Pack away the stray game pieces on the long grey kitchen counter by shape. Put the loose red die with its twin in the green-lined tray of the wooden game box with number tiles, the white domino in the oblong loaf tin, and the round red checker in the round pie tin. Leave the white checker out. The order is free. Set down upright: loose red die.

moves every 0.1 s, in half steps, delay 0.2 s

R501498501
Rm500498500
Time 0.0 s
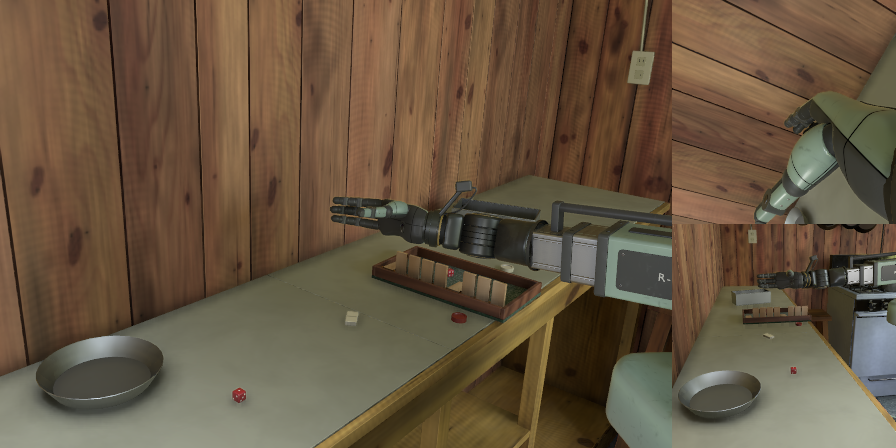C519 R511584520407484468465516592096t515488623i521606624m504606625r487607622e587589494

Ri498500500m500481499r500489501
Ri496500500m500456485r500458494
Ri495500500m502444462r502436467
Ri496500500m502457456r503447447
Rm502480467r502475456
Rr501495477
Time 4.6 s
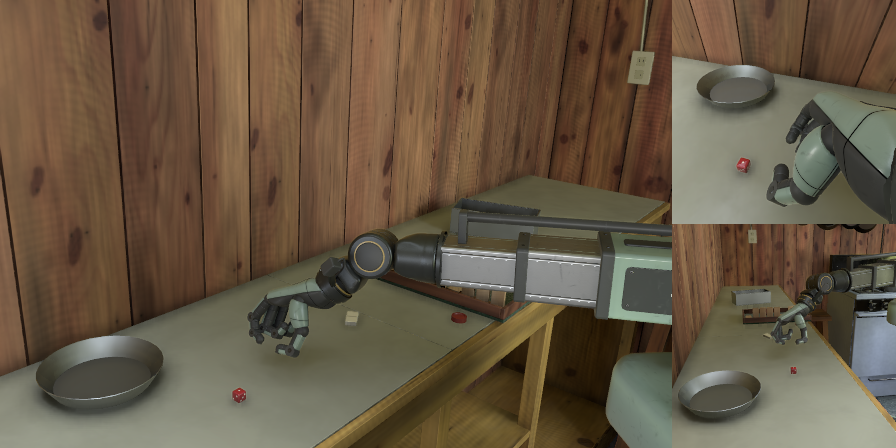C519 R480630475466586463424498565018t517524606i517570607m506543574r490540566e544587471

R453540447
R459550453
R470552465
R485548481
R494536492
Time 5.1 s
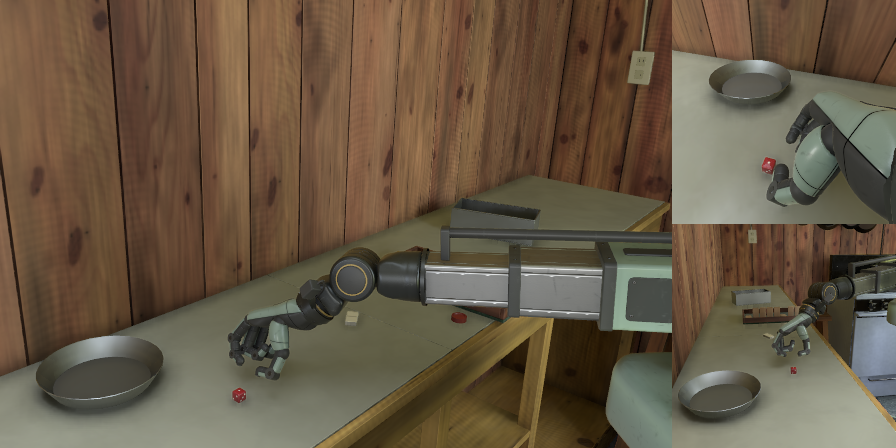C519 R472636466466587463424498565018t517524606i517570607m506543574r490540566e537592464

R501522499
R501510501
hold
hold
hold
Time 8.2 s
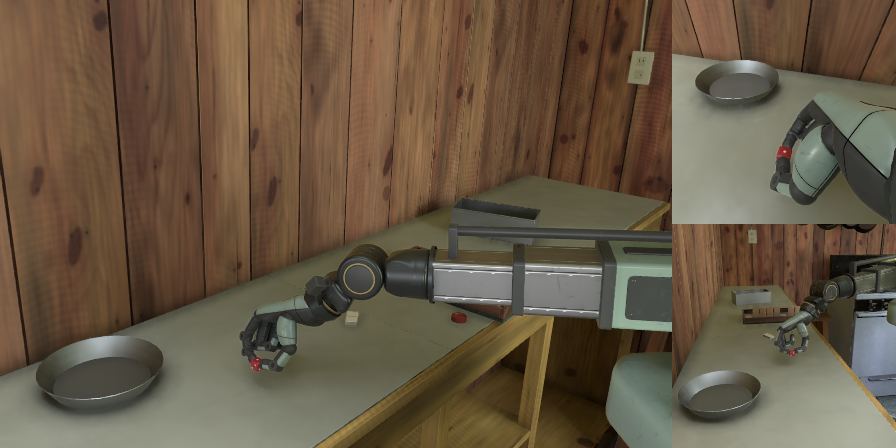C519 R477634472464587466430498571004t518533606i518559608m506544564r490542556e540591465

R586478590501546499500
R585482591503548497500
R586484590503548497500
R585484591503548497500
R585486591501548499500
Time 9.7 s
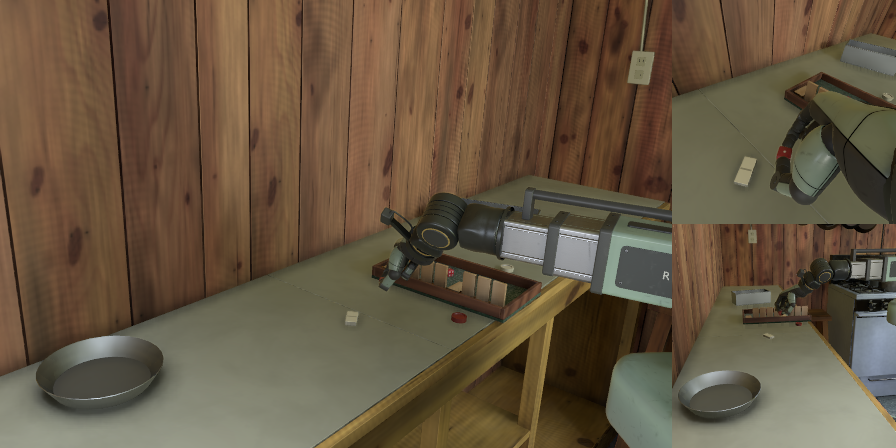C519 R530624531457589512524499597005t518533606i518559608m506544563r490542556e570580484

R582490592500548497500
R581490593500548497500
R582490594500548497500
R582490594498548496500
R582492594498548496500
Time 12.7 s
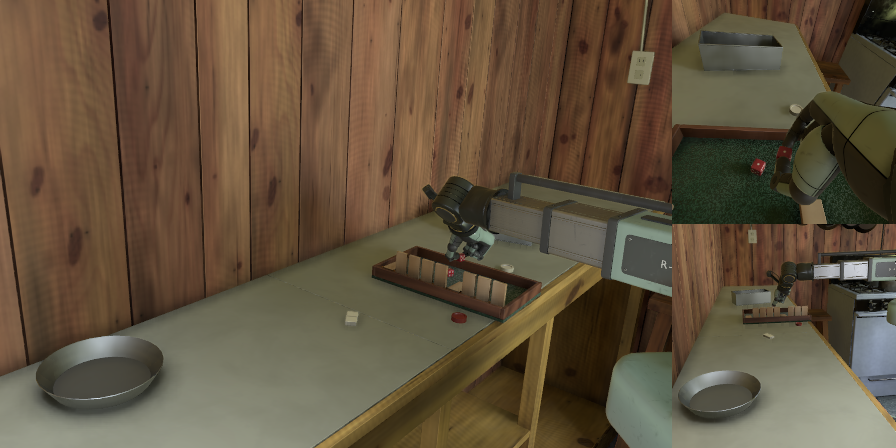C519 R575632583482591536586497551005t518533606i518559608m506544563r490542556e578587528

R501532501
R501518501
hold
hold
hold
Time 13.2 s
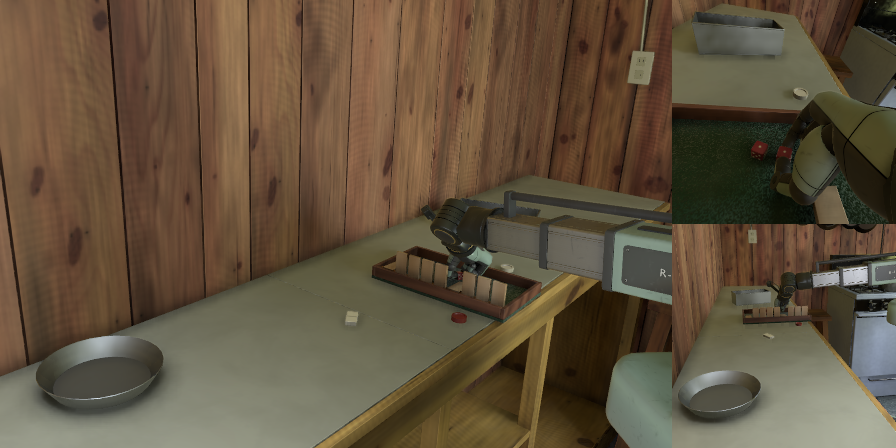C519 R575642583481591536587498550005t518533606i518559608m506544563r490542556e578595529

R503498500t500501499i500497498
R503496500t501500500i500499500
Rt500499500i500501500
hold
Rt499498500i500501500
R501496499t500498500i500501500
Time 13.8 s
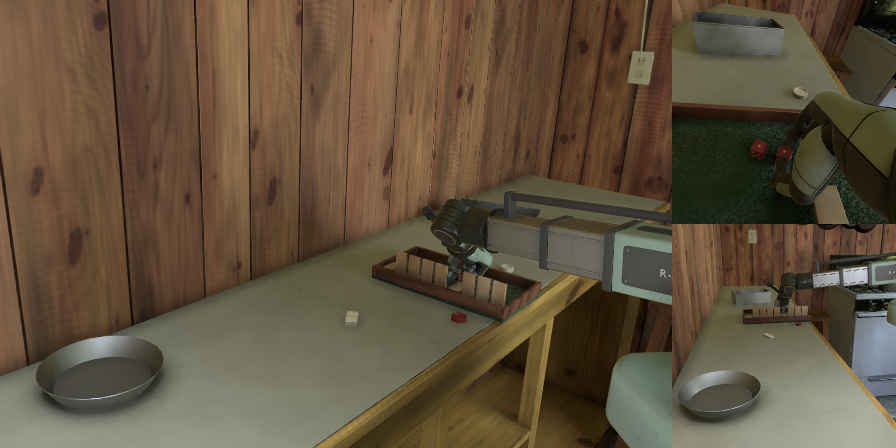C519 R575642583481591536587498550005t518532607i518560609m506544563r490542556e578595529

R501482499t500494500i500506500m500500501r500500501
R501462499t499492501i499509499m500499505r500499505
R501432496501502501500t499491501i499511499m500500506
R499410489503506503500t497491501i498510499m500500506r500499505
R492404461506512502500t498494500m500500506r500499505
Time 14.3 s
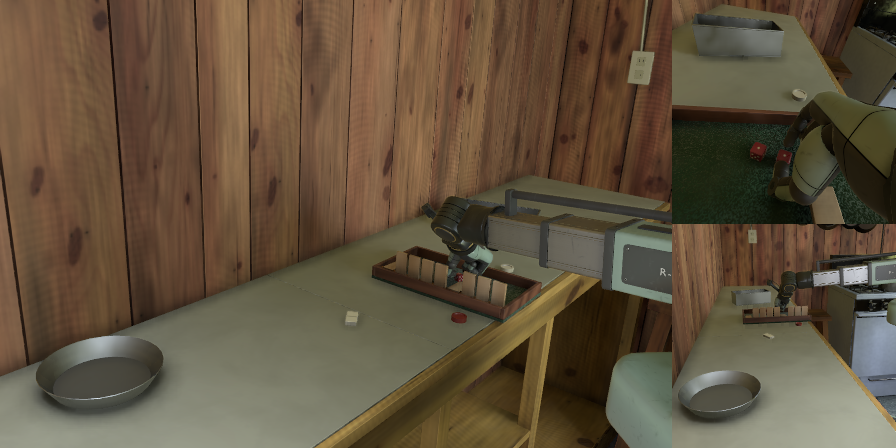C519 R575640582481591536587498550014t518526607i518566609m506544565r490542557e578593528

R486412431507516504500t500497499r500499505
R479442401510520504500m500500503
R475472384512520505500
R473504374512522505500m500500501r500500501
R473522374510522504500
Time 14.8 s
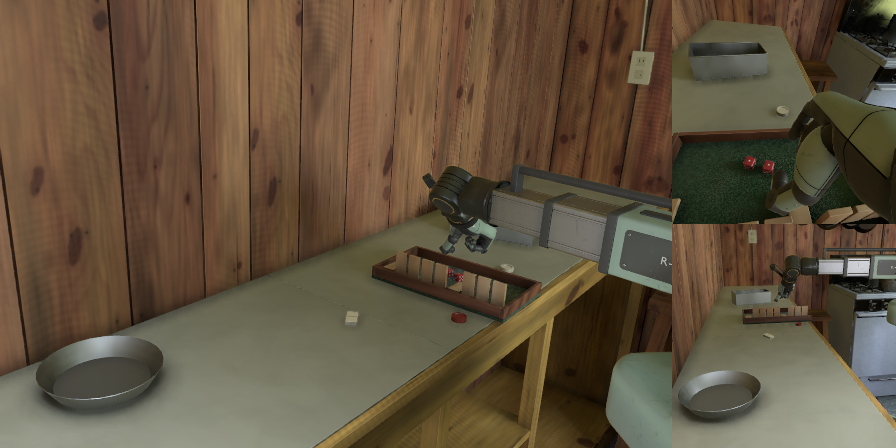C519 R573622573483589541590498543027t516517607i516576608m506544573r490540565e576579519

R473536374510522504500
R473544380509520502500
R477544391507518504500
R479542406506516502500
R483534426503512503500
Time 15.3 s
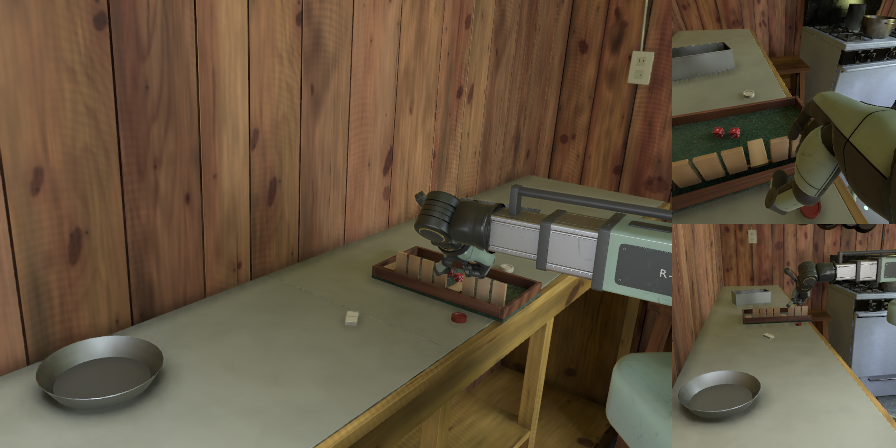C519 R567626546488585552596497528027t516517607i516576608m506544574r490540566e569584495

R488528444501508501500
R495516466
hold
hold
hold
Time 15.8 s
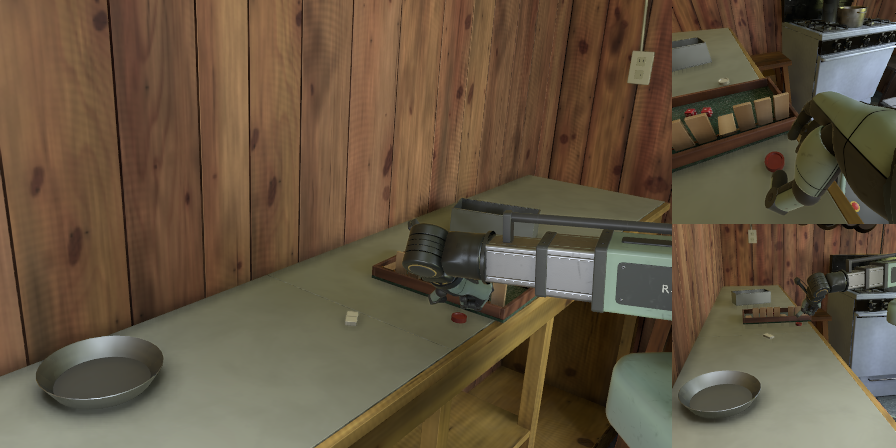C519 R564633530491583556598498519027t516517607i516576608m506544574r490540566e564591483

R506508514500506500500
R511518526500512500500
R516532539500520500500
R518538540500524500500
R515544532500522500500
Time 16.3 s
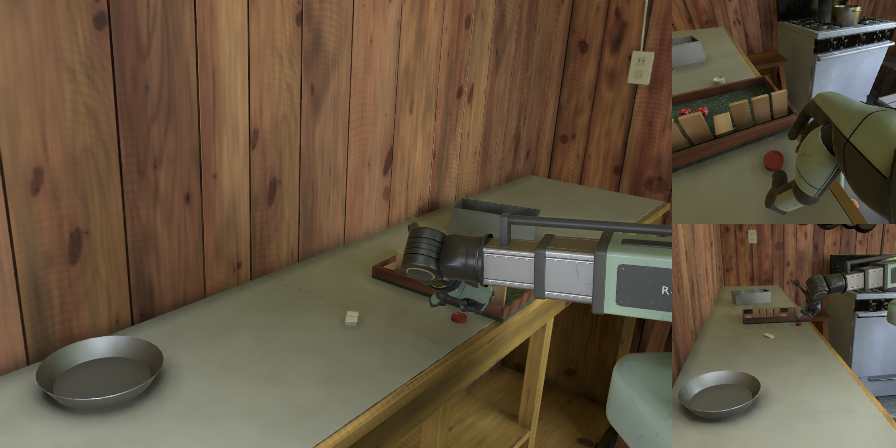C519 R565635532493583556599498515027t516517607i516576608m506544574r490540566e564592484

R511546523500518500500
R505540512
R505532507
R503518503
hold
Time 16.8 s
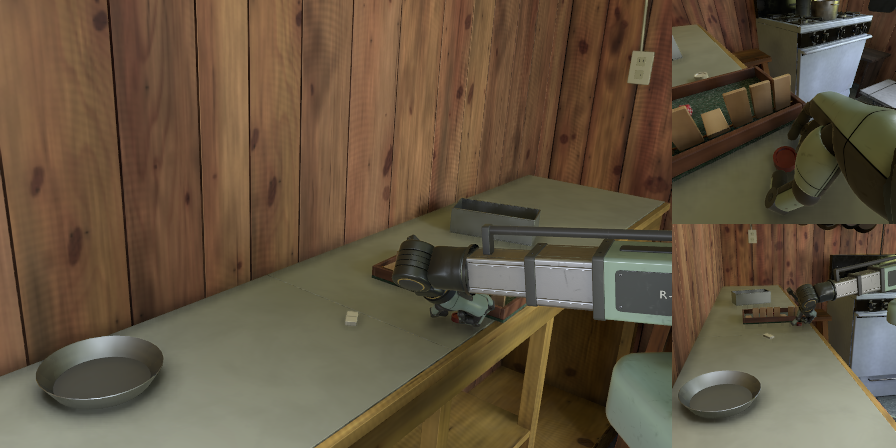C519 R567644538501583556600498502027t516517607i516576608m506544574r490540566e561600493

R501502501
Rt499500500
hold
Rt499502500i500498500
R502500504t500505500i501495500
R502498504
Ri501495500
Rt499502500i500495500
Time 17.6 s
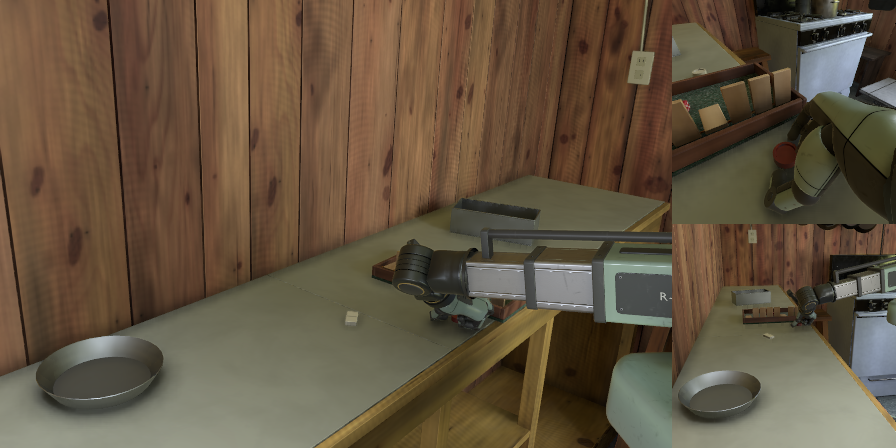C519 R567645538500583556600498502025t517519606i516574608m506544574r490540566e561601493

Ri500495500
Rt500501500i501495500
Rt500504500i500495500
Rt500503500i500498500
Rt500502499i500498499r500500499
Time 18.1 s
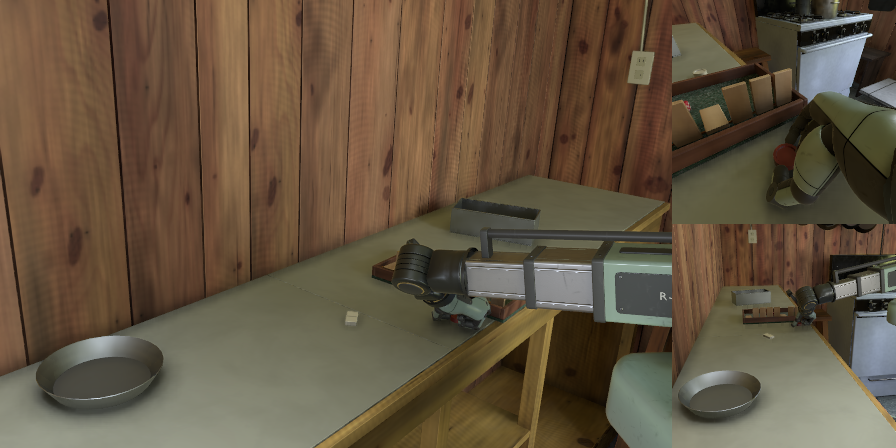C519 R567645538501583556600498502017t517523606i517567608m506544574r490540566e561601493

R501496501t500504499i501496498m500500497r500500497
R497480500
R490460496t500505499i501494498m500500497r500500497
R462446485500494500500t500503498m500500497r500500497
R432444474500488500500t500502499i500496499m500500497
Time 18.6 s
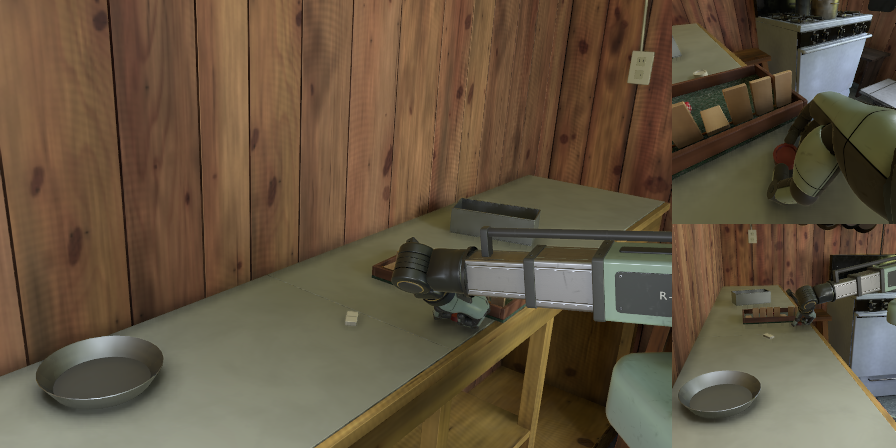C519 R567644538501583556600498502015t517525607i518566608m506544571r490540563e561601493

R401454460500478500500t500501499m500500497r500501497
R385464454500470500500m500500498
R378474450500464500500r500501499
R377478449500460500500t500502499i501495498
R377484449499458501500t500503499m500500499
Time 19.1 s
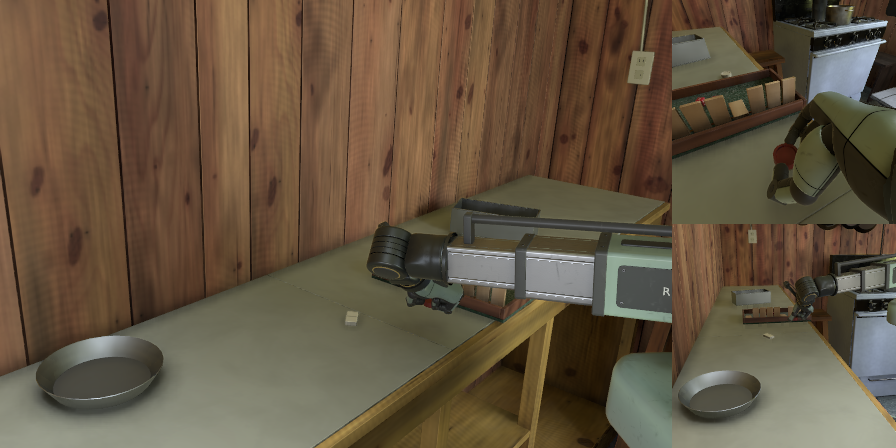C519 R550634531494583556599497515015t517525607i517566608m506544568r490541559e550593486

R377486449499458501500i501494498m500501498r500501499
R375490451499458501500t500504498i501494497r500501498
R374490449500458500500m500501497
R374492449500458500500r500501498
R375492451500458503500m500500498r500501498
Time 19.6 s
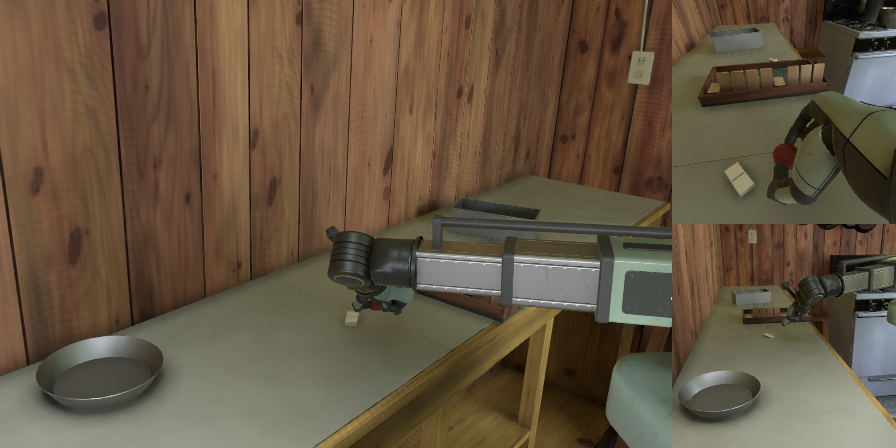C519 R522631519478583551590497544015t517525607i517566608m506545566r490542558e536590473

R375494451500458503500
R375494451499458501500
R375494451500458500500
R374492452499458501500
R374492452499458501500
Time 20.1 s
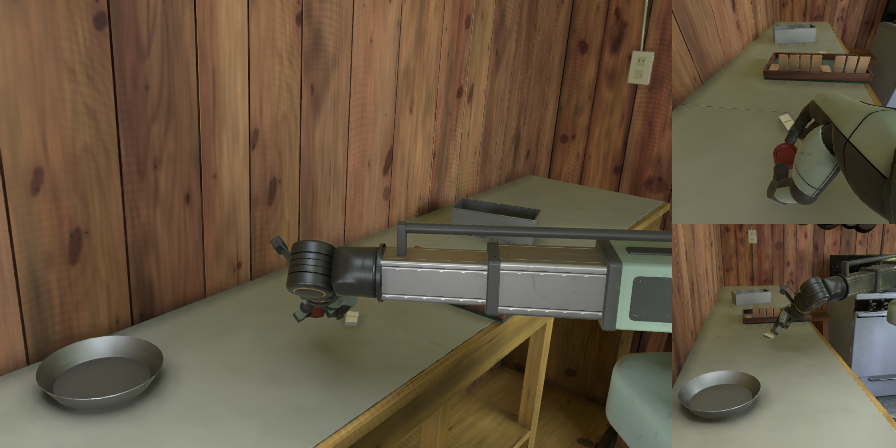C519 R494630508463583542573497569015t517525607i517566608m506545563r490543556e521589462

R374492452499458501500
R375494451500458500500
R374494452501458501500
R374494452499458501500
R374494452499458501500
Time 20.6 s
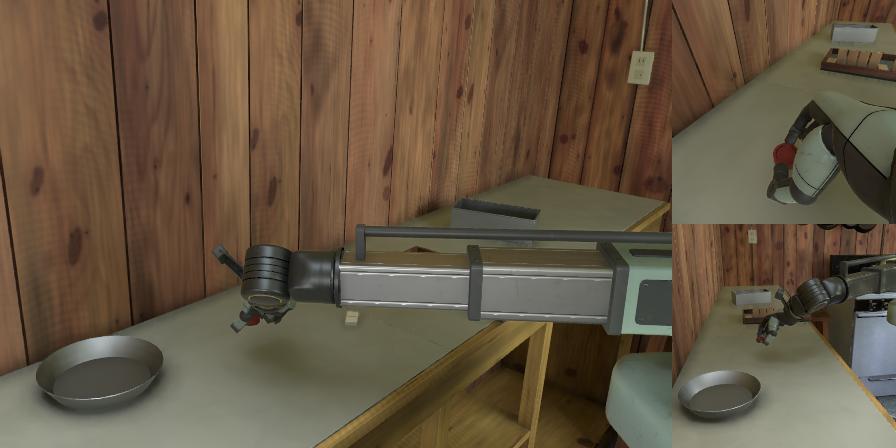C519 R467629496453583529549497587015t517525607i517566608m506545563r490543556e507588454

R374498452499458501500
R373502454499458501500
R373508454499458501500
R375514453499460501500
R380524455500466503500
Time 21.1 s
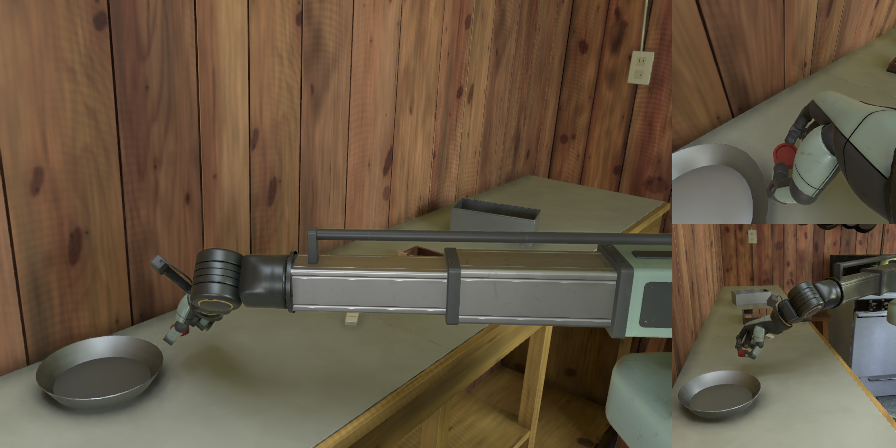C519 R439629485446583513520498598015t517525607i517566608m506545563r490543556e491588449

R390534458500474503500
R413548468499482501500
R439558478
R470556489
R487546497t499502498i501495498
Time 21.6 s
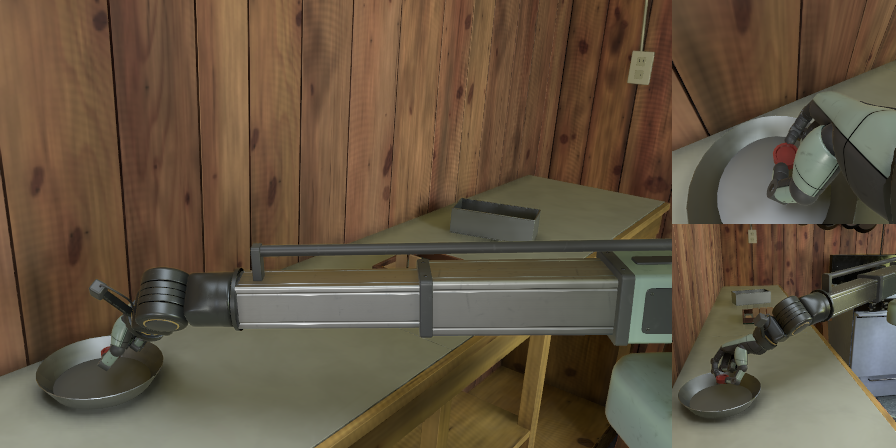C519 R415636475444583501499498600015t517525607i517566608m506545563r490543556e473593446

R499528501t499501499i501496499m500500502r500499502
R501512501m500499503r500499503
Rt499501499m500499503
Rm500500502r500499502
hold
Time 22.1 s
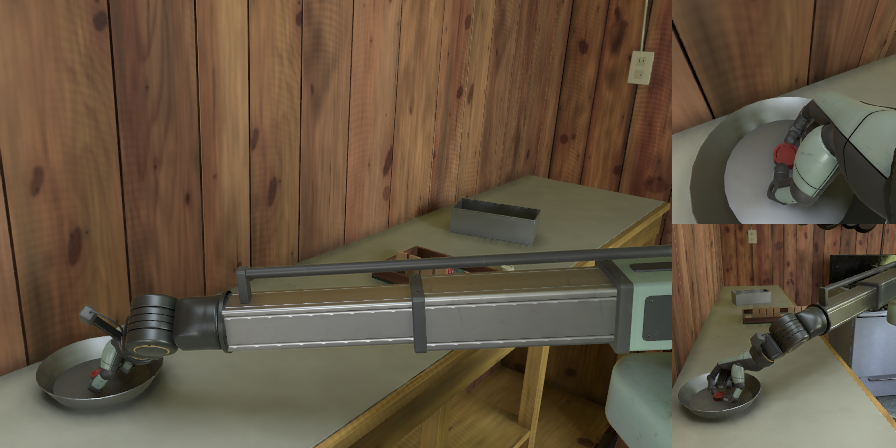C519 R412644474444583501498498600015t517525607i518566608m506544566r490542558e470601445

hold
hold
R502496504
hold
Rm500500501r500500501
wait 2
R504496501i500498499
R504494501t501500500i500499500m500500499r500500499
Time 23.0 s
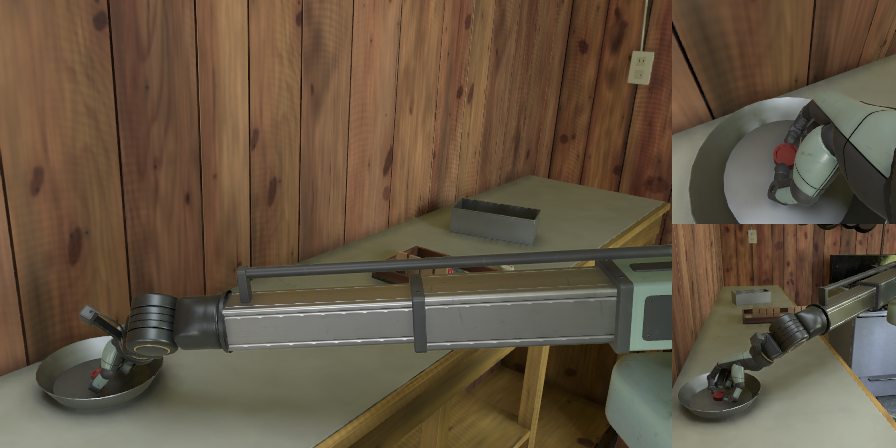C519 R412644474444583500498498600015t517525607i518566608m506544568r490541560e470601445

Rt500499500i500501500
hold
Rt499498500i500501500
R503494503i500501500
R503478503t499494500i499506499m500500501r500500501
R507458507t499494500i499508499m500499504r500499503
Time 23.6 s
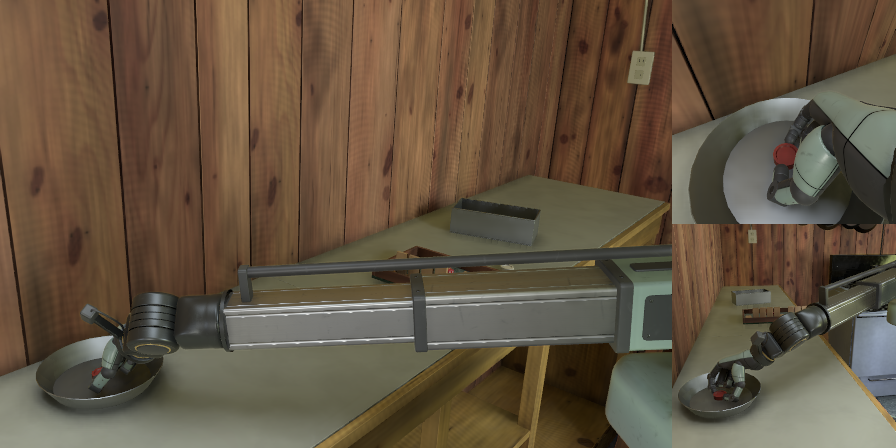C519 R413644474444583500498498600017t517524607i518568608m506544567r490541559e470601445

R527438521500494500500t500496500m500499505r500499505
R550430540500486500500i499503500m500500505r500499505
R576440559500474500500m500500504
R589454571500462500500r500500502
R597472578500456500500
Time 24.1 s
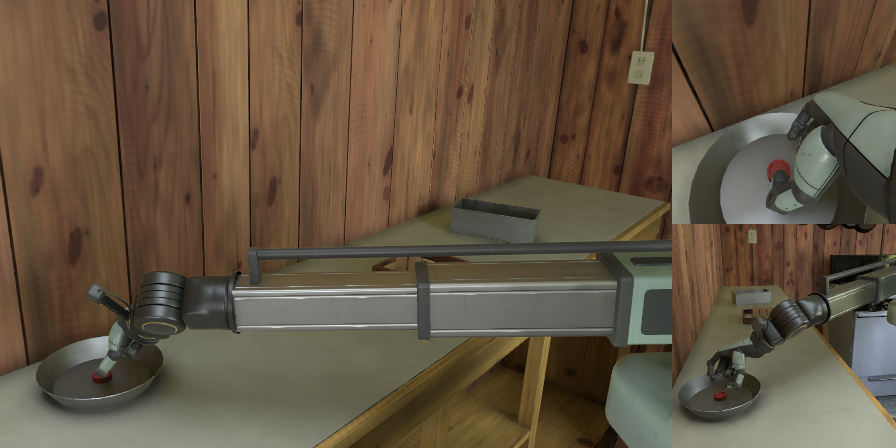C519 R416635476444583499495498600027t516518607i516576608m506543572r490540564e474594448

R598482579500452500500
R598488579500452500500
R597492578501450499500
R597496578501452499500
R597500578501452499500
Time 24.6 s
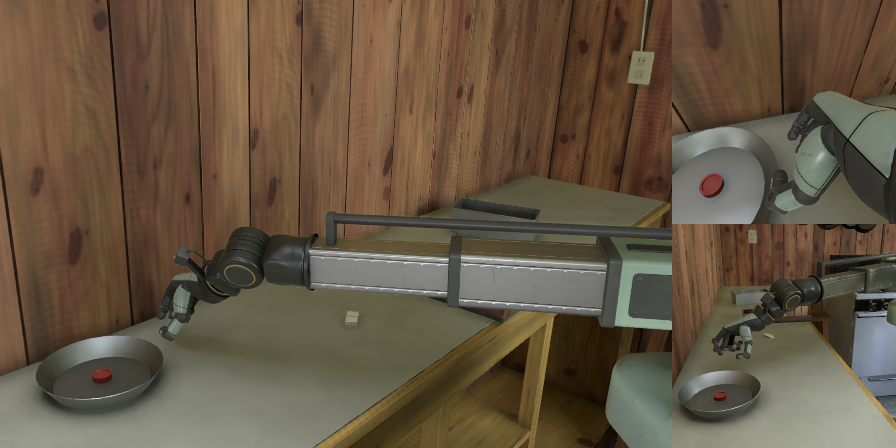C519 R435629491448583482465498594027t516518607i516576608m506543574r490540566e499588470

R597502578500452500500
R597502578500450500500
R595504577500450500500
R595504577501450499500
R594506575501450499500
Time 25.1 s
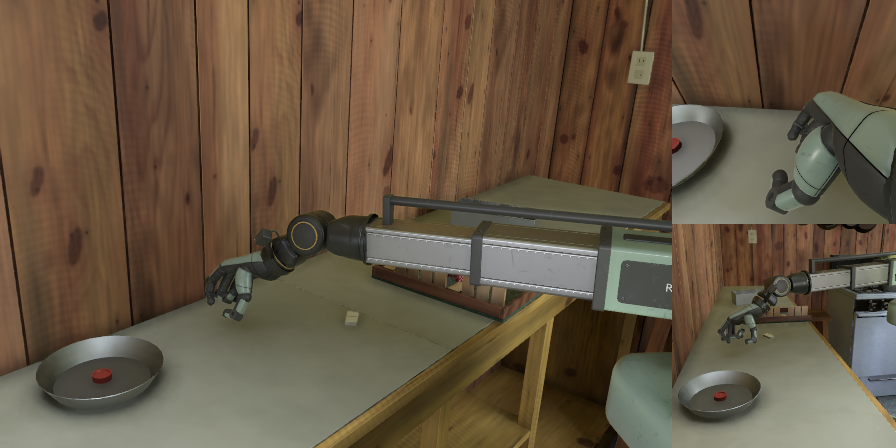C519 R456629507457584466435498576027t516518607i516576608m506543574r490540566e521588496

R594506575501450499500
R594506575500450500500
R594506575500450500500
R595504574500450500500
R593504572501452499500
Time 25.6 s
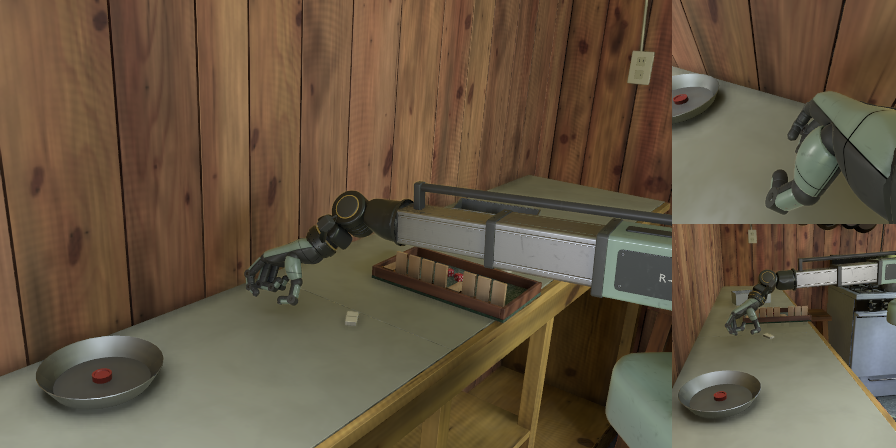C519 R476631523473584454412498548027t516518607i516576608m506543574r490540566e536589521

R589504568501458499500
R582506565501464499500
R570504554500476500500
R558504543500486500500
R536500526
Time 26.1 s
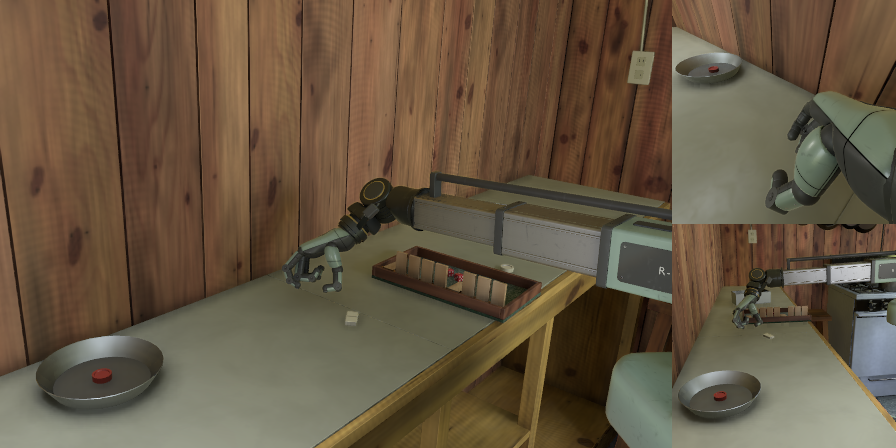C519 R496632537489585448401498517027t516518607i516576608m506543574r490540566e547590545

R518500513
hold
hold
hold
hold
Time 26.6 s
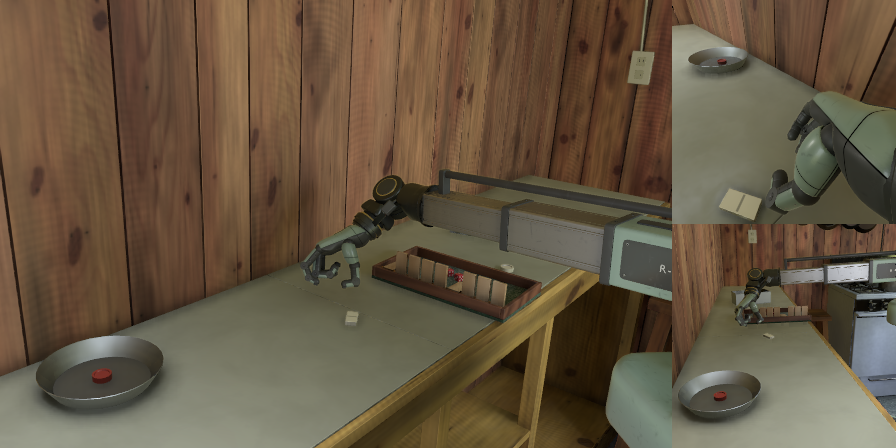C519 R503633543492585447401498511027t516518607i516576608m506543574r490540566e552591552

hold
hold
R501498499
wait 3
R516506488t500502500i500498500
R532514473
R550526456t500504499i500496499m500500498r500500498
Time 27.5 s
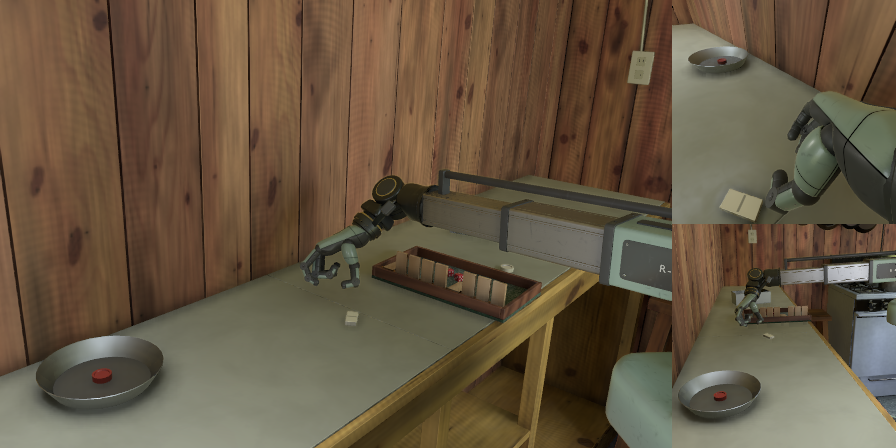C519 R503633543492585448401498511027t516518607i516576608m506543574r490540566e552591551

R556532449t500502500i500498500m500500501r500500501
R550540453t500501499i500498499m500501500r501500500
R540544464t500499500i500500501m500500501r500500501
R524542479i500499500
R514534491t501500500i500501500
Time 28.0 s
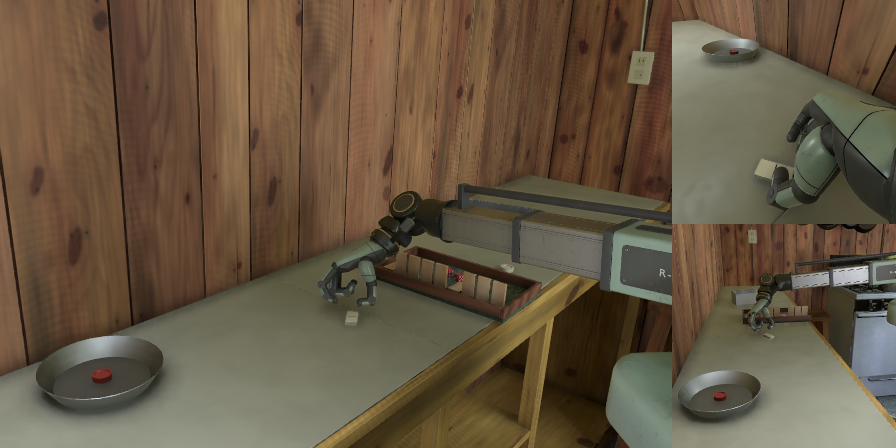C519 R512640534492585447401498511022t516521606i517572607m506544574r490540566e560596543

R505522497
R501508501t500501500i500501500
hold
hold
Rt500503500i500497500
R501498499t500505500i500495500
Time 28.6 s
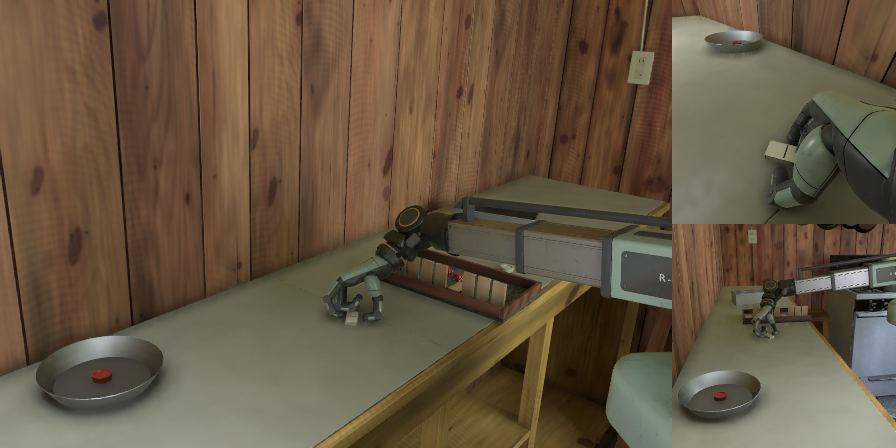C519 R515645532492585448401498511022t517521606i517573608m506543574r490540566e563601540

hold
Ri500495500
Ri500495500
Rt500501500i500495500
Rt501502500i501495500
Rt501503500i501495500
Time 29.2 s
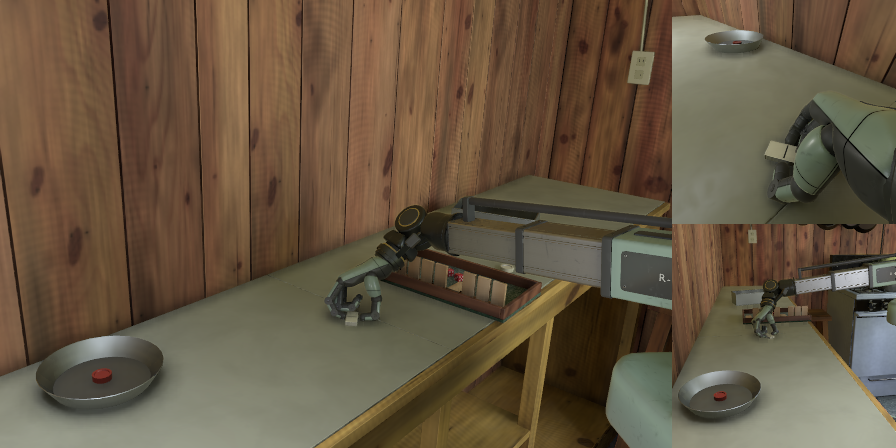C519 R515645532492585448401498511014t517526606i517566608m506543574r490540566e563601540

Rt500504500i500497500
R501494501t500501499i500499499
R501478501t500503498i501497497m500500498r500500498
R506456505m500500497r500500497
R518432522500502500500t500502499i500497499m500500497
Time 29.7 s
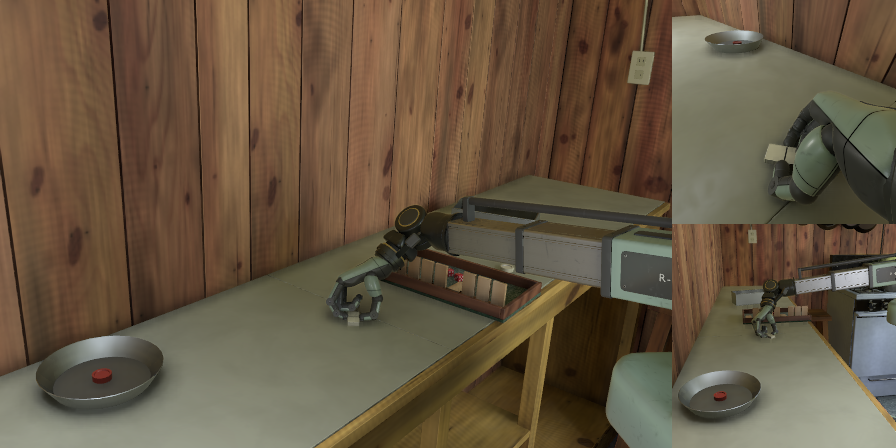C519 R515645532492585448401498511010t517528607i518563608m506543574r490540566e563601540

R537418543503506500500t500501500m500500497r500500497
R558420567506510500500m500500497
R574432585507512498500r500501498
R584446599507514498500
R587458604510516498500
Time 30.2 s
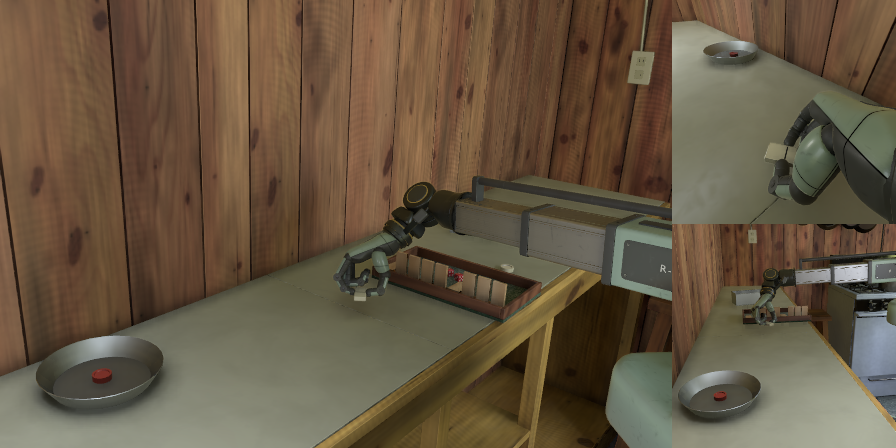C519 R519633537491586449401498513009t518529606i518563608m506543570r490540562e567590544

R588466605510516498500
R590472604511516497500
R590476607511516497500
R590480607511516497500
R591484608510516498500
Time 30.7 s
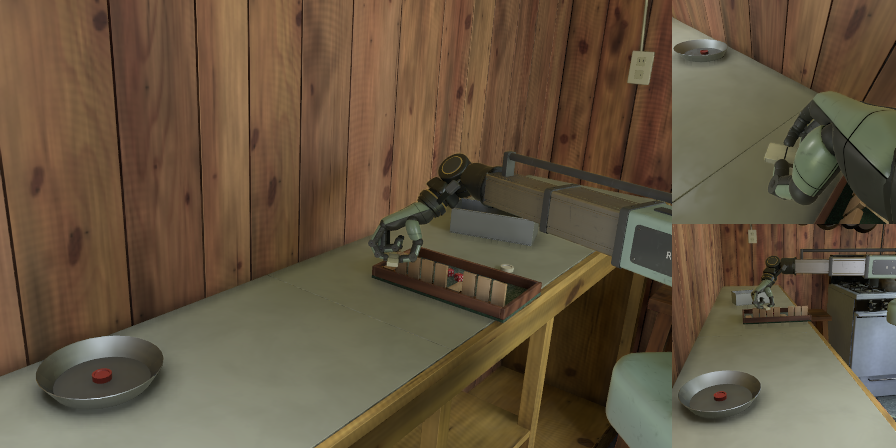C519 R537624559487589456403498524009t518529607i518563608m506543568r490541561e584581557

R591484608510516495500
R591484608510516495500
R590484607510516495500
R590486607510516495500
R590486607510518495500
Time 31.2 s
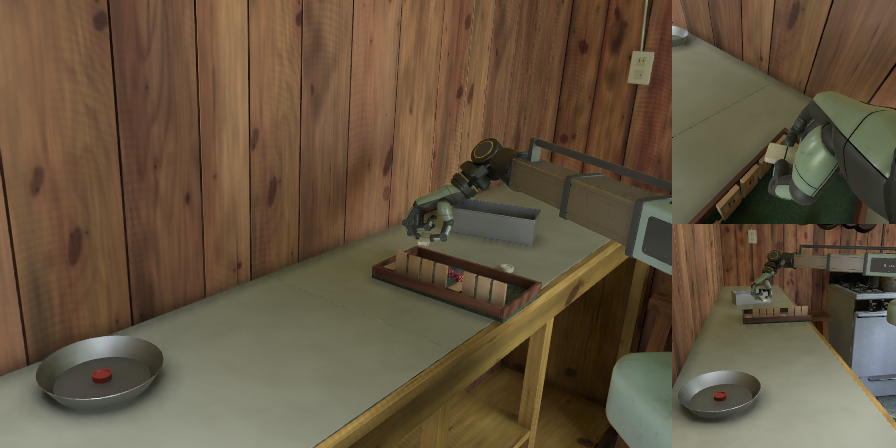C519 R555620582484592464407498536009t518529607i518563608m506543568r490541561e600576571

R590484607510518495500
R590484607510516495500
R590484607510516495500
R590486607510516495500
R590486607511516494500
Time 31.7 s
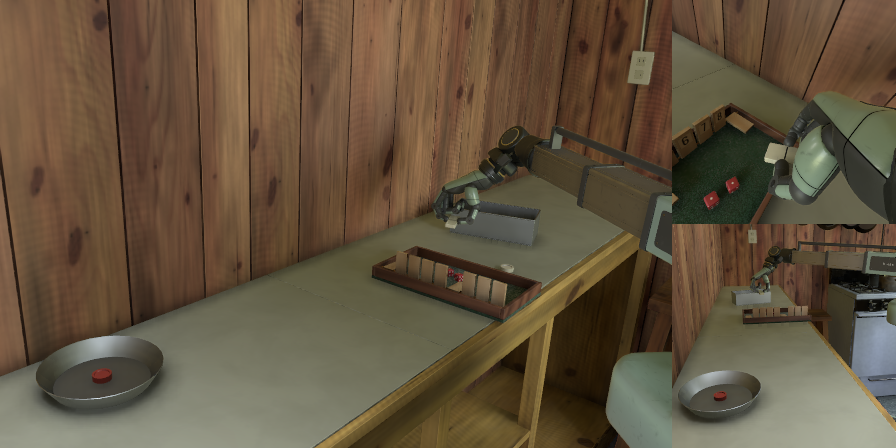C519 R574617606483595473412498547009t518529607i518563608m506543568r490541561e615572586

R590486607509516492500
R588486608509516492500
R587488607508518494500
R587492607508518494500
R590494607508518494500
